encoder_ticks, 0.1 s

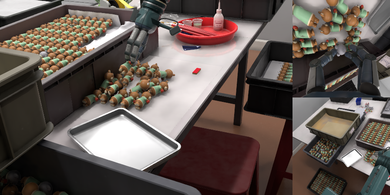R joints 34 -31 77 57 -134 -44 43, 648 8 83, 21 49 -85, -24 86 44, 23, tips 0 -18 122, 10 25 124, -10 14 122. Torso joints 719. Camera 211 723 424, 43 -76 -48, -88 -47 -5
2440,1694,2920,2697,523,1543,2532,23,0,-18,122,10,25,124,-10,14,122,719

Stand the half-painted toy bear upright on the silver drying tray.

2446,1678,2902,2721,522,1555,2533,8,0,-10,119,10,14,121,-10,12,122,719
